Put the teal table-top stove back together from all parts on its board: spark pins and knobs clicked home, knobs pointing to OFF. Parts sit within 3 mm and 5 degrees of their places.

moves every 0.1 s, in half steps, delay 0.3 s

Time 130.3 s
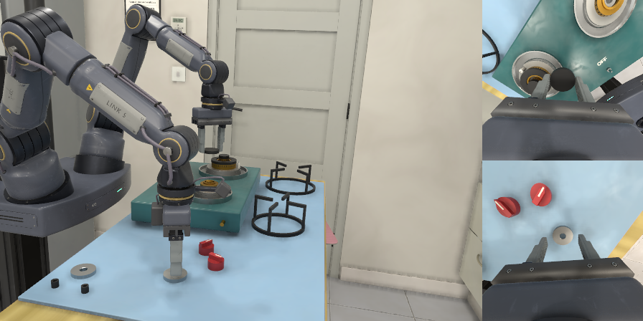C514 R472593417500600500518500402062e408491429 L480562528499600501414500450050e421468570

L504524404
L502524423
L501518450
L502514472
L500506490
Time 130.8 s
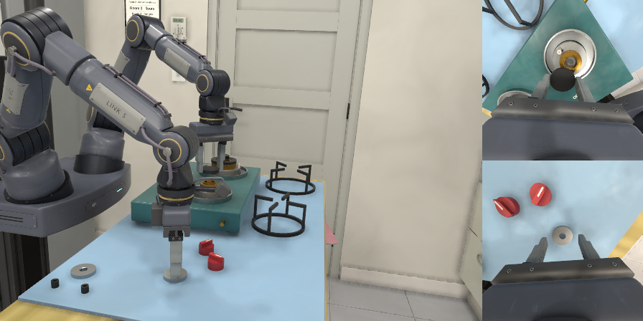C514 R472593417500600500518500402062e408491429 L482569498499600501414500450050e427478547

hold
hold
hold
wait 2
L499498506
hold
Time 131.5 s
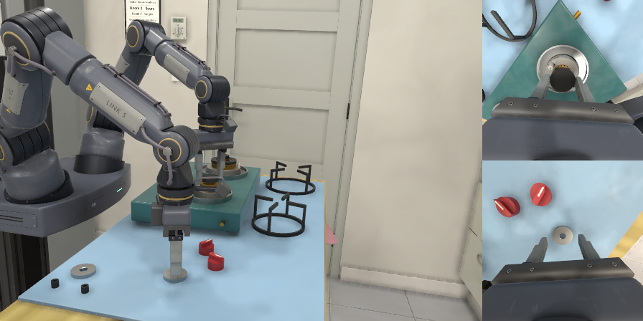C514 R472593417500600500518500402062e408491429 L482572492500600500414500450050e429482541

L500498503
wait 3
L498502501
L498504501
L498506504
L498506504
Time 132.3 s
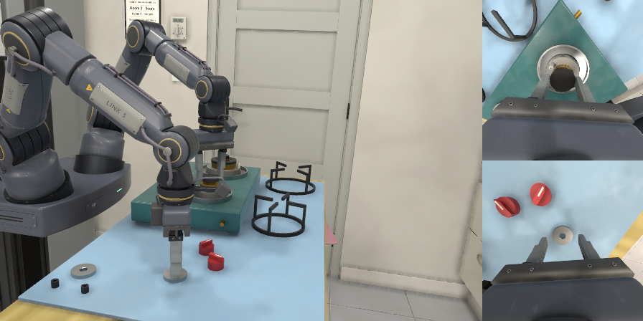C514 R472593417500600500518500402062e408491429 L482572492500600500414500450050e429482541

L500506503
L498504501
hold
L497500502
hold
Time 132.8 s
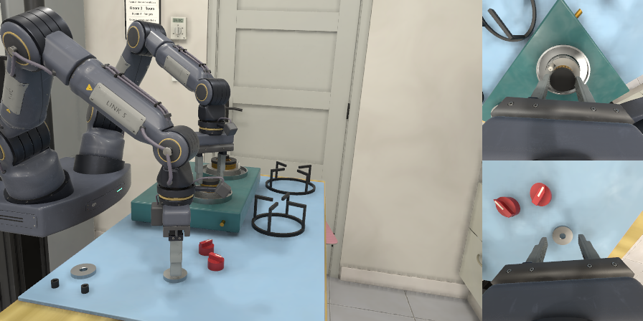C514 R472593417500600500518500402062e408491429 L482573492500600500414500450050e430482541

hold
R497510502 L500500503500500500510
R497520502 L500500503500500500509
R497522502
R500520503
R500514503
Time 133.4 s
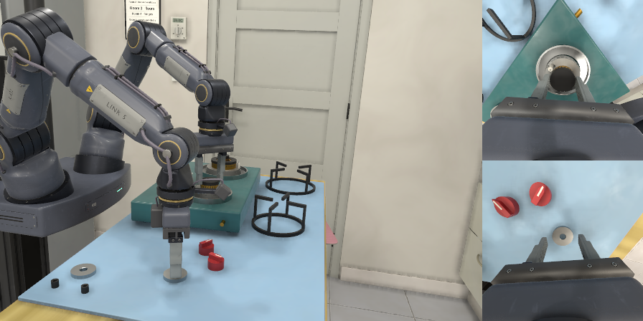C514 R472594417500600500518500402062e408491429 L482574492500600500414500450050e430482541

R498506501
hold
hold
R497498502500500500473
hold
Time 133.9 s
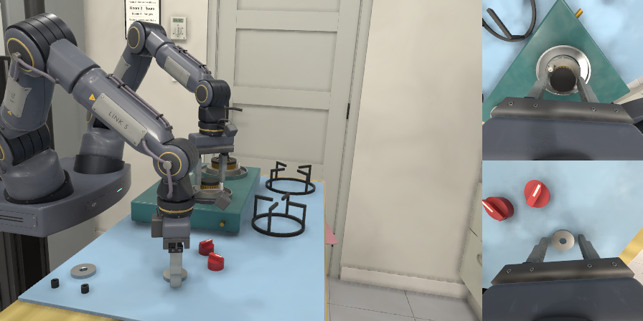C514 R472599417500600500518500402062e410493429 L483574492500600501414500450059e430483541

hold
R500498503
hold
hold
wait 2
R498482504 L498482504
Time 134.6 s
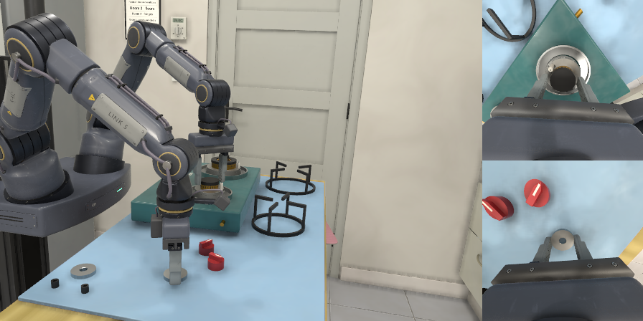C514 R472599417500600500518500402044e410493428 L482574492500600500414500450059e430483541

R496466512 L501468509500500500464
R494450541e480474514 L519468533499500498500
R492440572 L541478562496500498500
R488440597 L558486589496500498500
R485450614 L567494602496500498500
R482460620 L572498606496500498500
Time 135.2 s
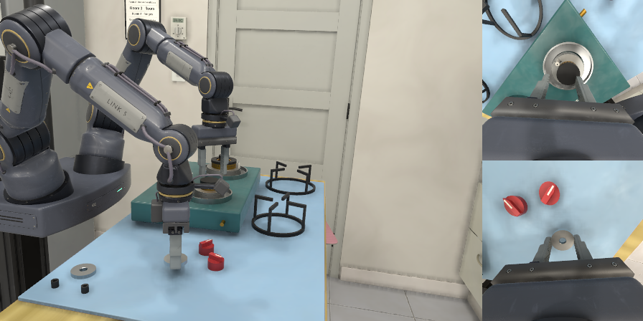C514 R471591423500600500518500402044e407489430 L486569497500600500414500450044e430481544

R482466620 L572500606496500498500
R482470620 L571502604495500496500
R483472625 L571506607495500496500
R483476625 L571506607e535522539
R483480625 L572508606498498497500e538528537
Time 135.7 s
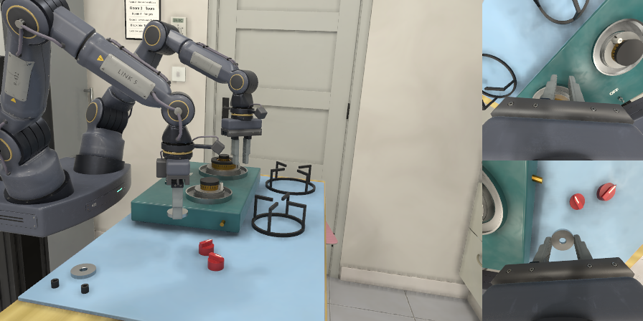C514 R467579454500600500518500402044e402479441 L505568524502600496414500450023e437480559

R483484622 L571510604495498496500e542534542
R482486620 L570510602495500496500
R483486625 L568512604495500496500
R482488623 L566514598
R482492623 L558514586498498497500
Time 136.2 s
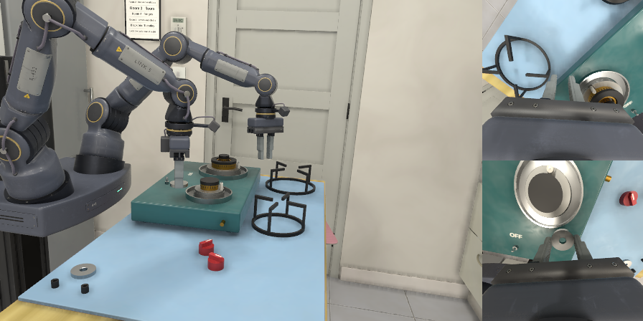C514 R463574488500600500518500402044e404475453 L525570554505600491414499449023e447487571

R483496622 L546516568498500497500
R482500620e538516564 L529514545
R481506616 L517512527499500498500
R484512599 L507504510
R488518577
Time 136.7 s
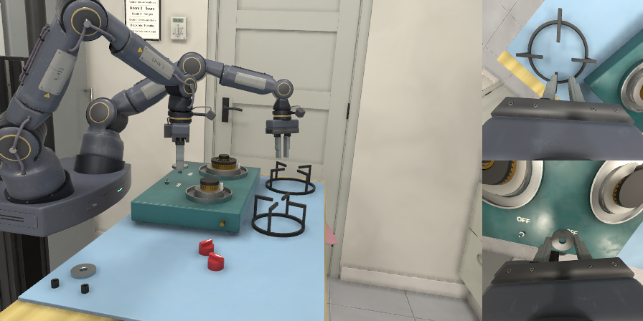C514 R458572522500600500518500402044e412475469 L541575577506599488414500449023e459501582

R491520546
R495518521
R497512507
L497498500
hold
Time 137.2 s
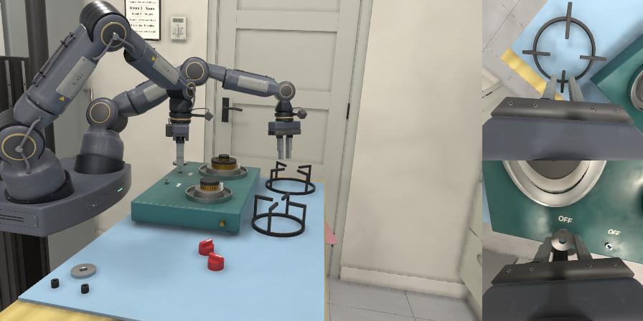C514 R455576544500600500518500402044e418479485 L542576580507599488414500449023e461505584

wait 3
L497498495
R498498497 L495498493
hold
hold
R496500498
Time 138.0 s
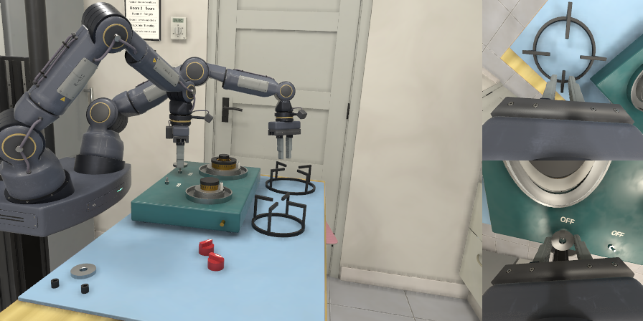C514 R455577544500600500518500402044e419480486 L542576580507599488414500449023e461505584

R496502498
R498504497
R498506497
R497506500
R497508500
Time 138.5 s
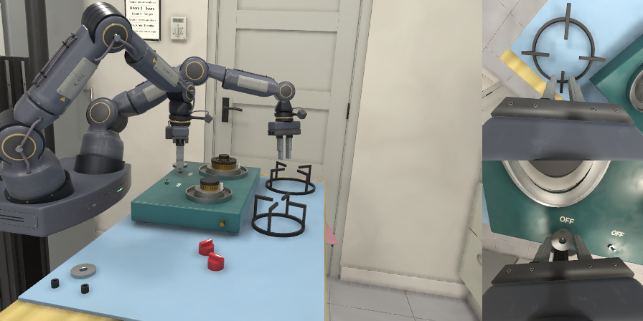C514 R455578544500600500518500402044e419480486 L542576579507599488414500449023e461504584

R497508500
R498508497
R498508497
R497510500
R497510500
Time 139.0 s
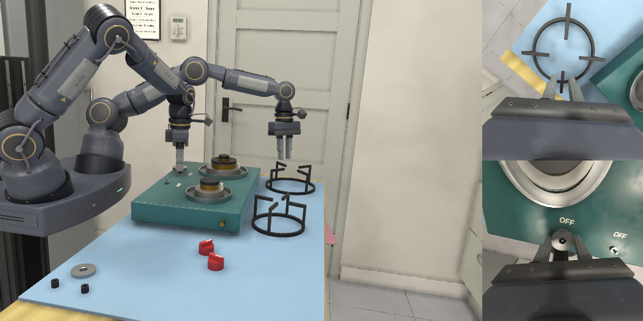C514 R455580544500600500518500402044e420481486 L542576579507599488414500449023e461504584

R497508500
R499508498
hold
hold
R496502498500500500510
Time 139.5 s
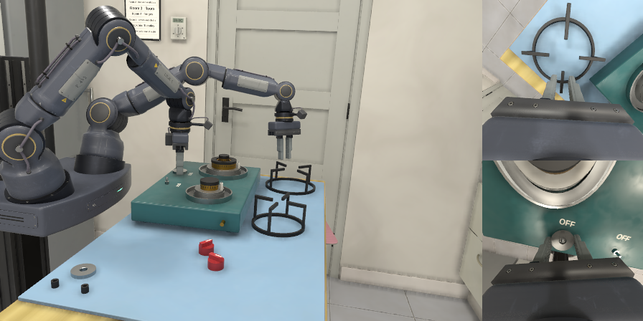C514 R455583544500600500518500402044e421482487 L542576579507599488414500449023e461504584

hold
hold
hold
R499500498
R499490498
R498474497500500500508
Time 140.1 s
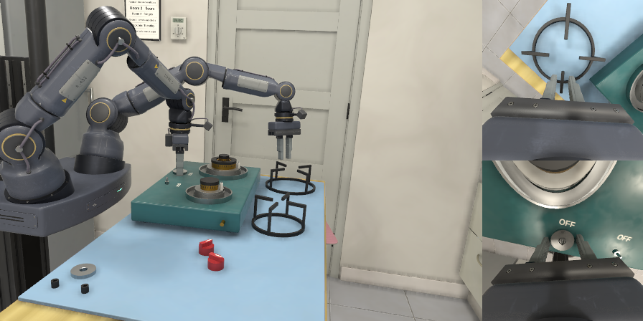C514 R455583544500600500518500402054e421482487 L542576579507599488414500449023e461504584

R492460479
R487454450
R480462416
R474476391
R472488380
R471498376
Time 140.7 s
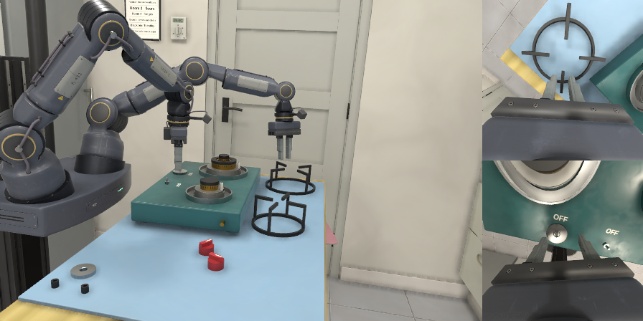C514 R454576539500600500518500402062e417478482 L542576579507599488414500449023e460504584

R471504376
R472508378
R472510378
R472512380
R470516377
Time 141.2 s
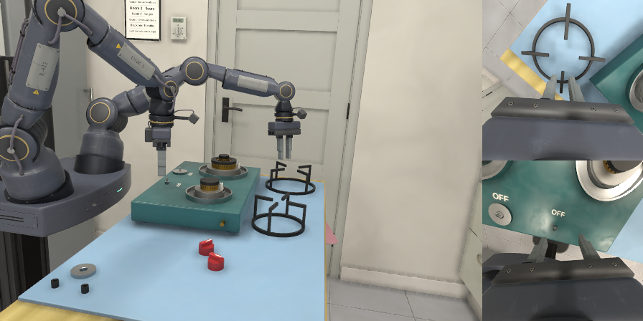C514 R447573510500600500518500402062e401471460 L542576579507599488414500449023e461504584

R471518379
R474518379
R472520380
R472522380
R472524378 L497498500
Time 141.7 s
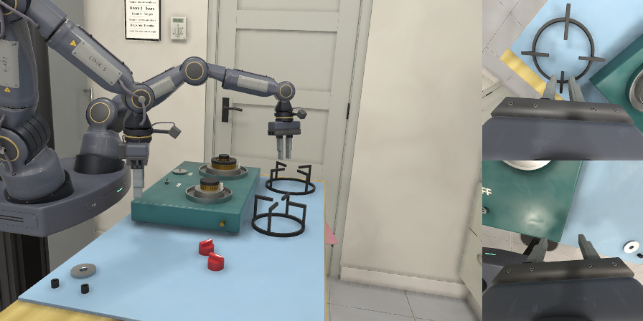C514 R439578472500600501518501402062e384469448 L542576579507599488414500449023e461505584

R475526381
R474530384
R476530392
R478528410
R485524440
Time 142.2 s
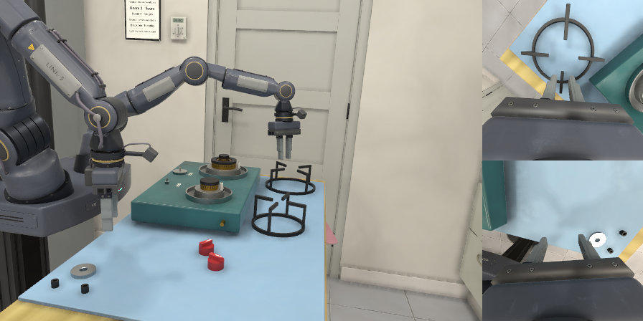C514 R433584442500600501518501402062e377470443 L542576579507599488414500449023e461504584

R491522463
R497512482
R498504497
hold
R498498501
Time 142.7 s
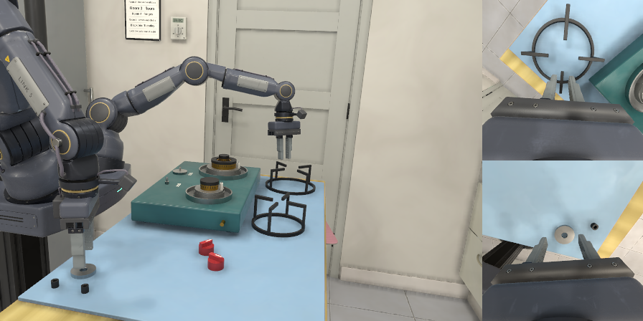C514 R428592417500600500518500402062e381474437 L542576579507599488414500449023e461504584

hold
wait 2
R500500503
hold
hold
R497500502
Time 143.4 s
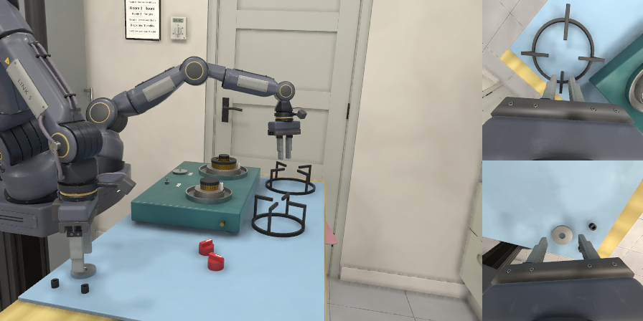C514 R428593417500600500518500402062e381474436 L542576579507599488414500449023e461504584

R497508502
R498518501e508510484
R497522500
R498520501
R498512501
R498506501
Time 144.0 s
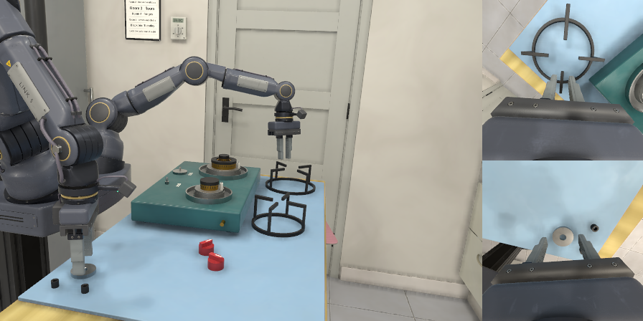C514 R428595417500600500518500402062e382475435 L542576579507599488414500449023e461504584

hold
R498500501
R498500501500500500473
hold
hold
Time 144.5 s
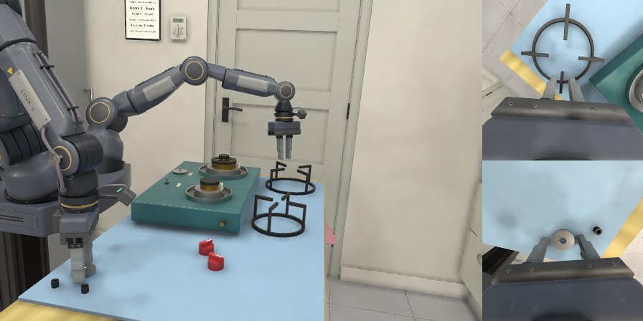C514 R428599417500600500518500402062e384477433 L542576579507599488414500449023e461504584

hold
hold
hold
hold
hold
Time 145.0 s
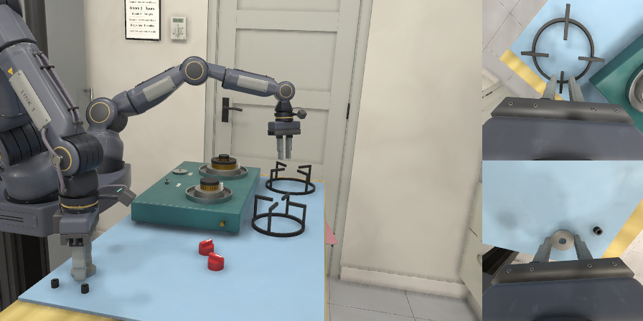C514 R428599417499600500518500402045e384477433 L542576579507599488414500449023e461504584

R501484504
R502468513
R508458543
R515452573
R521454595
R523458609
R525464615
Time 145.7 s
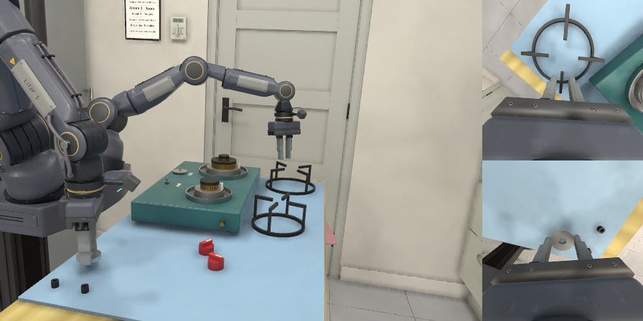C514 R429592424500600500518500402045e381474437 L542576579507599488414500449023e461504584

R526468616
R525472615
R525474619
R527476618
R527478618
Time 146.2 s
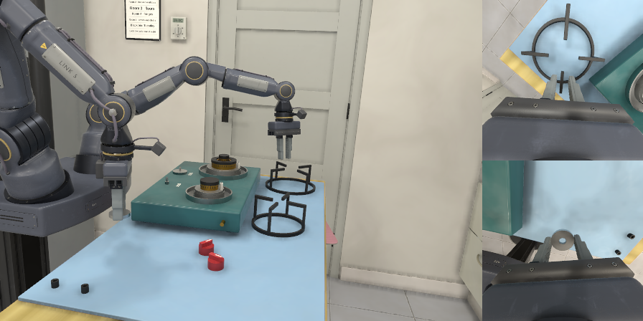C514 R436581454500600499518499402045e379469445 L542576579507599488414500449023e461504584

R525482619
R527484618
R526488616
R524492610
R520498598
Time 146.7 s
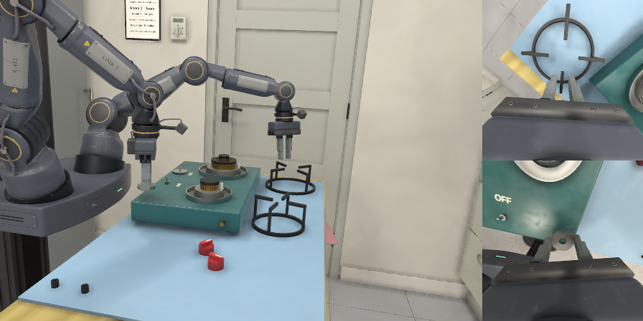C514 R443576487499600499518500402045e390469451 L542576579507599488414500449023e461504584

R514506576
R509512550
R505514524
R500508507
R498502501
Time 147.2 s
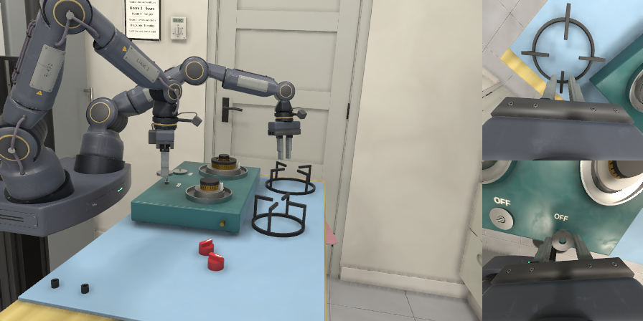C514 R449576513499600499518500402045e405472464 L542576579507599488414500449023e460504584

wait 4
R499498498
R499498496
hold
hold
hold
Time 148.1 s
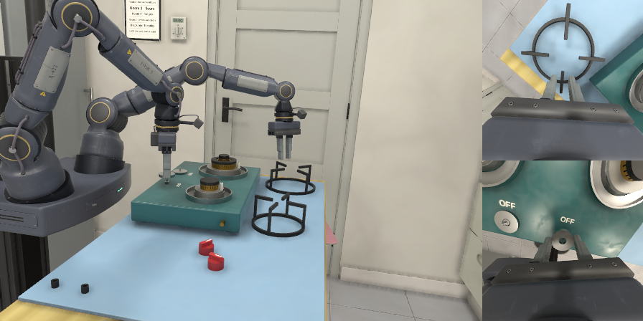C514 R450577515499600500518500402045e408473467 L542576579507599488414500449023e460504584

R497500500
R497504500
R497506500
R497508500
R497510500
R496510498
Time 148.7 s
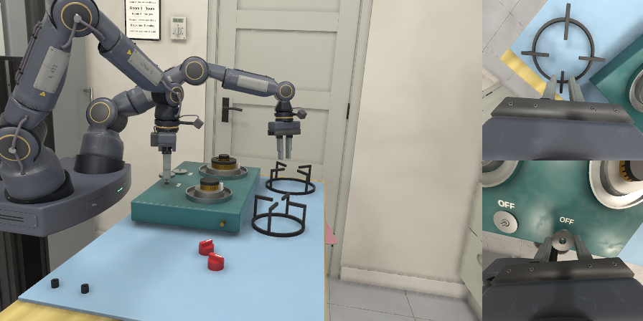C514 R450578514499600500518500402045e408473466 L542576579507599488414500449023e460504584

R496508498
R497508500
R499508498
R499508498
R497510500
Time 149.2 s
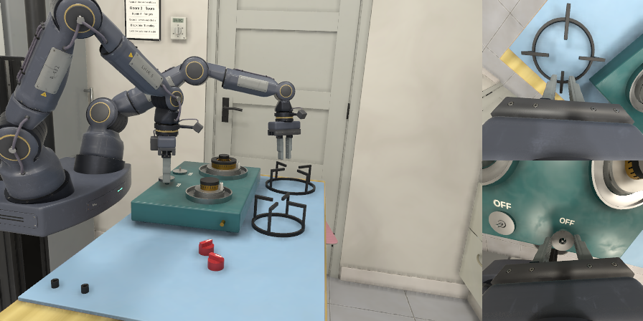C514 R450580514499600500518500402045e410474467 L542576579507599488414500449023e460504584

R497510500
R497506500
hold
hold
R497498500
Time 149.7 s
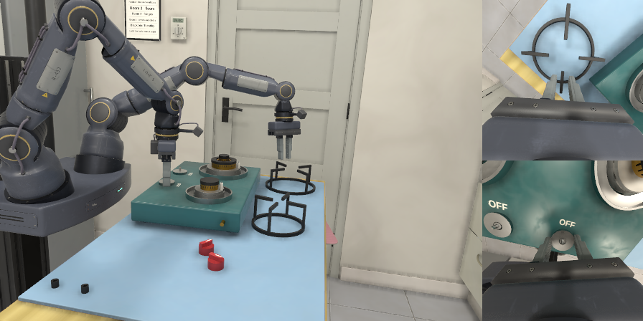C514 R450583514499600500518500402045e411475468 L542576579507599488414500449023e460504584

hold
hold
hold
R499500498500500500510
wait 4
R497498500
R497492500
R497482500
R503470490500498500470
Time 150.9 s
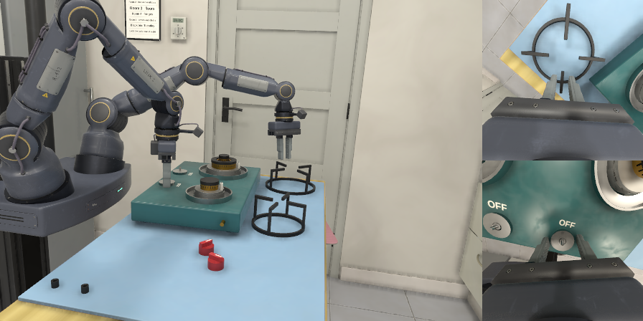C514 R450583514499600500518500402055e411475468 L542576579507599488414500449023e460504584

R513462466500494500500
R526462440500488500500
R539472414500482500500
R548484398500478500500
R550492391500478500500
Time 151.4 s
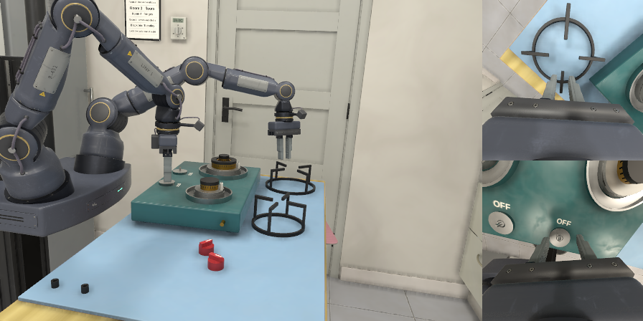C514 R451578511499600500520500402051e408473465 L542576579507599488414500449023e460504584

R550498391500478500500
R550504391499476498500
R548510395499476498500
R548516395500478500500
R548520395500478500500
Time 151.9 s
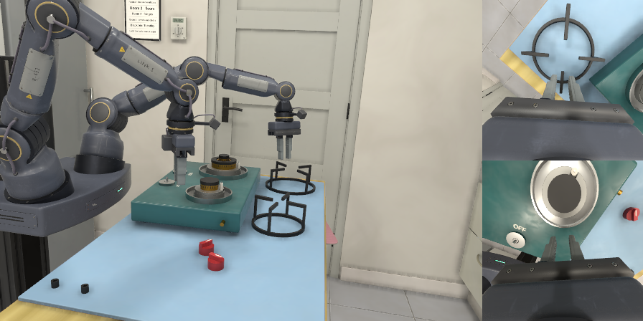C514 R465573484499600500538501408025e405475452 L542576579507599488414500449023e461504584

R546526402499478498500
R541532410499480498500
R533538428499484498500
R523538449499490498500
R512532472499494498500
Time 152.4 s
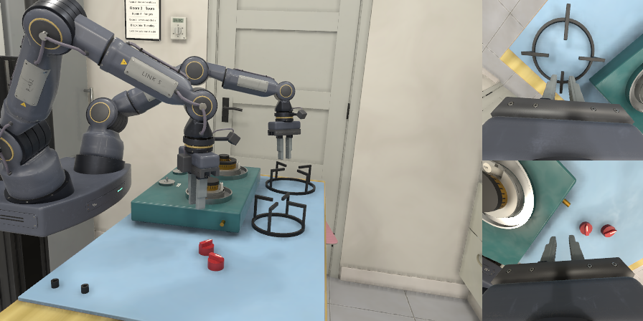C514 R479579455499600500558501418025e411484442 L542576579507599488414500449023e460504584

R505522489
hold
R498500501
hold
hold
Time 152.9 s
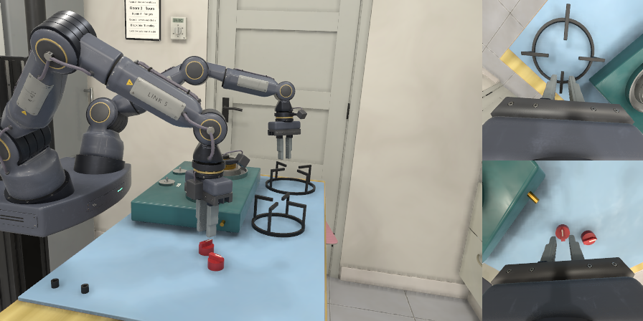C514 R485588443500600500565500424025e416491437 L542576579507599488414500449023e460504584

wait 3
R497498502
hold
R498498501
hold
hold
R497508500
R497520500
R497526500
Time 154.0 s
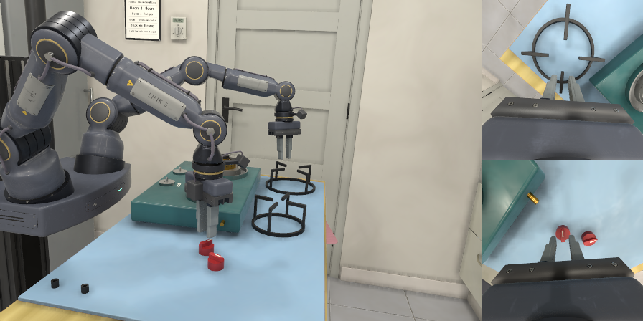C514 R485588443500600500565500424025e416491437 L542576579507599488414500449023e460504584

R498524501
R498516501500502500500
R499508498
hold
R497500500
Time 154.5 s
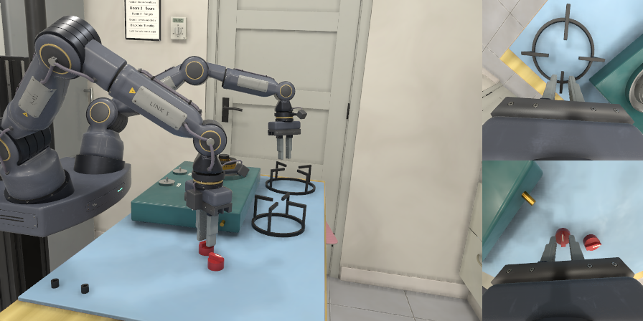C514 R485594443500600500565500424025e418493437 L542576579507599488414500449023e460504584

R498500501500500500475
hold
hold
hold
hold
hold
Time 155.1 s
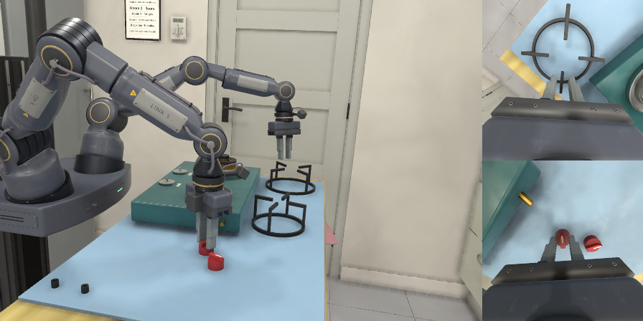C514 R485595443500600500564500423025e418494437 L542576579507599488414500449023e460504584

hold
hold
R497482500
R497462502
R493434515500502500500
R489412530500506500500e472466512
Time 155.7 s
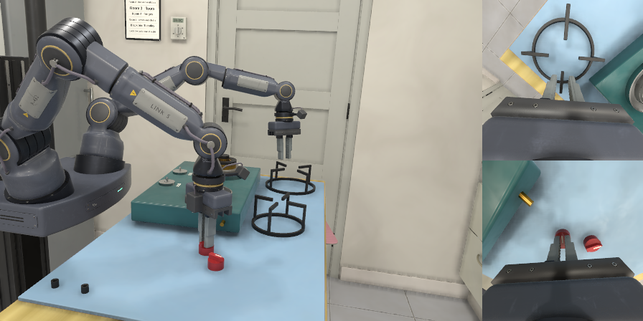C514 R485594443499600500564500423009e418494437 L542576579507599488414500449023e460504584

R484406553500512500500
R477412578500520500500
R470430597500524500500
R467450606500526500500
R465466613501528502500
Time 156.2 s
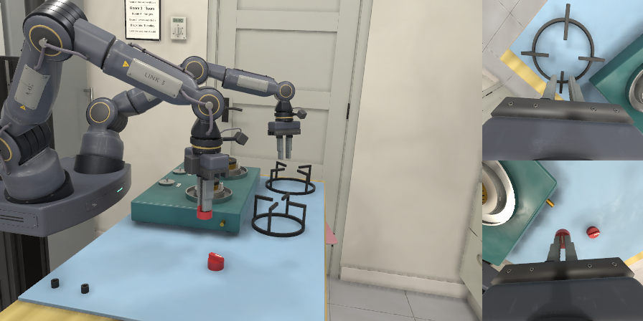C514 R482574452500600500558500419009e411485440 L542576579507599488414500449023e460504584

R464478616501528502500
R464488619500530500500
R463496621502530499500
R465502620502530499500
R464506616501530502500
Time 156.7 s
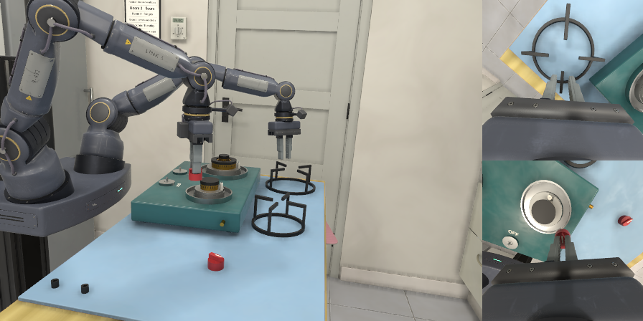C514 R473563482500600499536500407009e406476452 L542576579507599488414500449023e460504584

R464512619501530502500
R464516619500530500500
R465520613500528500500
R465522610502528499500
R469522595502524499500e520514559
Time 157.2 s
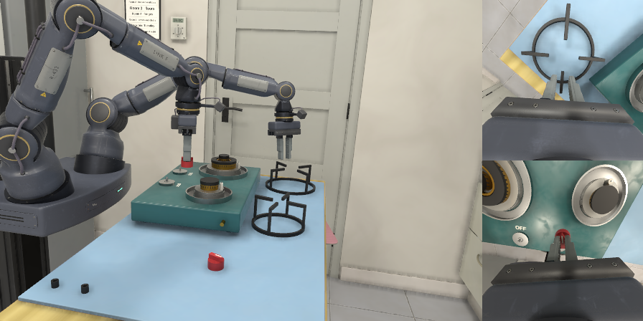C514 R464565516499600499508500400009e410474467 L542576579507599488414500449023e460504584

R475522576502520499500
R482520552503514500500
R489512530
R495506511500502500500
hold
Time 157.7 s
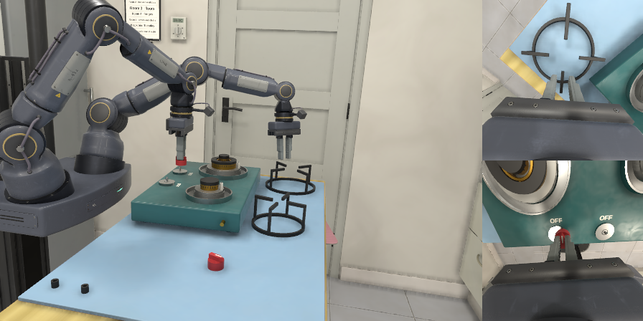C514 R456571542500600500485500401009e415476484 L542576579507599488414500449023e460504584

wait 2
R496498498
hold
R498502497
R497506495
R497508495
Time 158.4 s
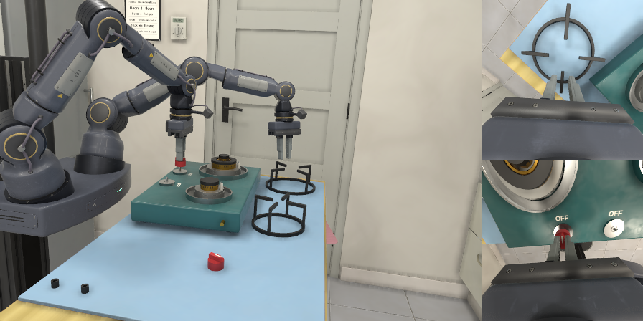C514 R455573544499600500483500401009e415477488 L542576579507599488414500449023e460504584

R499508498
R499510498
R496510498
R496510498
R497510500
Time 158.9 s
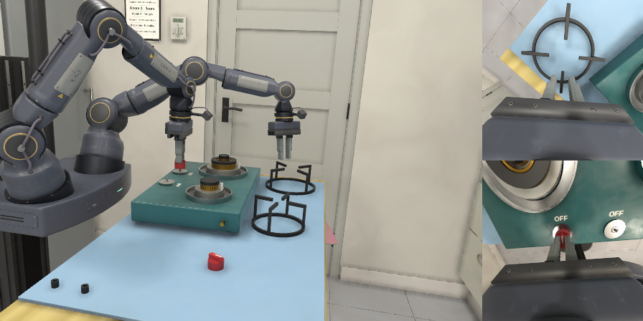C514 R455575544499600500483500401009e416478488 L542576579507599488414500449023e460504584

R497510500
R497514500
R497518500
R498524497
R498528497
